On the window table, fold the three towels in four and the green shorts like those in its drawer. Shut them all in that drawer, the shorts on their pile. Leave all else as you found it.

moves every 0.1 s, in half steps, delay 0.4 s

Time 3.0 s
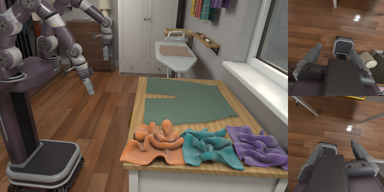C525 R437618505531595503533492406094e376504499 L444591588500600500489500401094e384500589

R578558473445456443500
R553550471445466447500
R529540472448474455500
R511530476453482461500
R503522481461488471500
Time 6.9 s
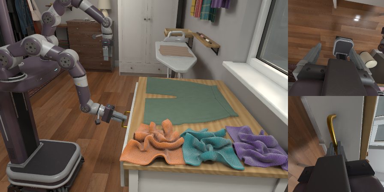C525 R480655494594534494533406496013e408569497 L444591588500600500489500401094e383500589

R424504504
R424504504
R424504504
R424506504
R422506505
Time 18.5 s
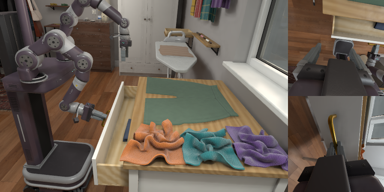C525 R453654495594532494532405498012e427574503 L474591586500600499489499401094e414500587

B509500500
B510501500
B510501500
B510500500
B510500500
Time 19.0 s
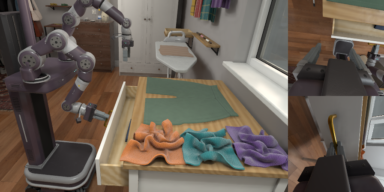C525 R456654495594532494532405498012e431574503 L477591586500600499489499401094e417500587

B510500500
B510501499
B510501499
B509500500
B508500500
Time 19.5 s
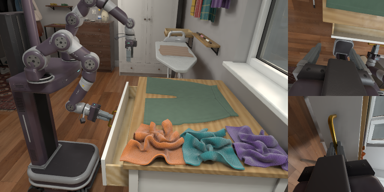C525 R462654495594532494532405498012e436574503 L483591586500600499489499401094e423500587

B508500500
B507500500
B505500500
B504501500
hold
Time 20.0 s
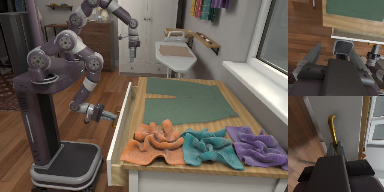C525 R467654495594532494532405498012e441574502 L488591585500600499489499401094e428500586

B502500500
B504500500
B510500500
B515501500
B513501500
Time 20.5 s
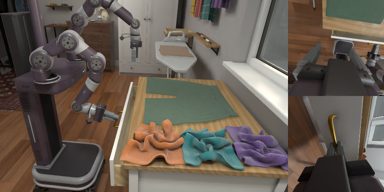C525 R470654494594533494533405498012e444574502 L491591585500600499489499401094e430500586

hold
hold
hold
hold
hold
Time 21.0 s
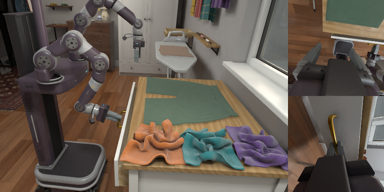C525 R475654494594533494533405499012e449573502 L496591585500600499489499401094e436500586

hold
hold
R502498499500500500500
R521500498
R541500495
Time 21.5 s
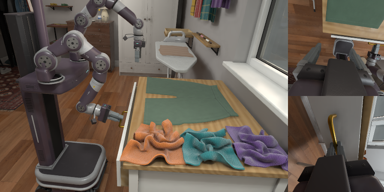C525 R476654494595532494532405498012e449573502 L496591585500600499489499401094e436500586

R559500494
R567500495
R565502494
R560502494
R541502495
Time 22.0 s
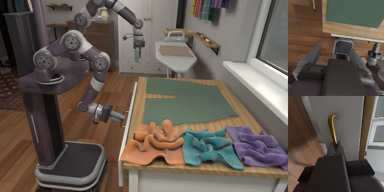C525 R480654494594533494533406499012e450572501 L496591585500600499489499401094e436500586

hold
hold
hold
R508500499501500497523
R502500499501500497533
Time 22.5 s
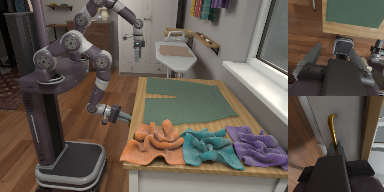C525 R491655493594533494533406499012e453570498 L496591585500600499489499401094e436500586

R497502499
R493498499
hold
R489496500500500500505
R464486502
R439474504500500500540
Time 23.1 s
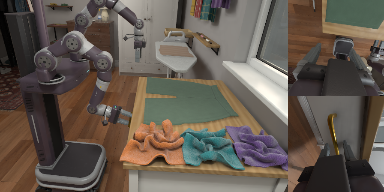C525 R491655493595532494532405499045e453570498 L497592585500600500489500401094e436500586

R425470504500500500540
R428474505500500500515
R455484502
hold
R497498499
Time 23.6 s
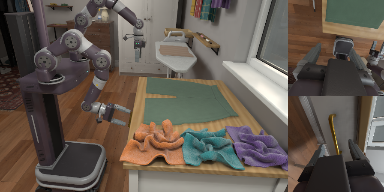C525 R482651494594532494532405498090e451569499 L496591585500600500489500401094e436500586

hold
hold
R498492501e502496504 L497492499e500494500
R498482501e502484504 L497482499e502484499
R497470499e501472502 L498470501e502472499
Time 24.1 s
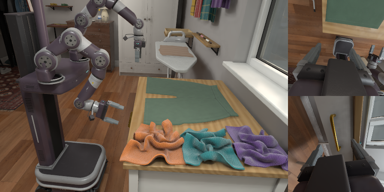C525 R474649494594532494532405498094e449568502 L496591585500600500489500401094e436500586

R499460498e500462500 L498460501e500464500
R500452500e500454500 L497450499e498458501
R498450501e500452500 L497448499e498456501
R497452499e500454500 L497450499e500458500
R497456499e500458500 L498456501e502460499
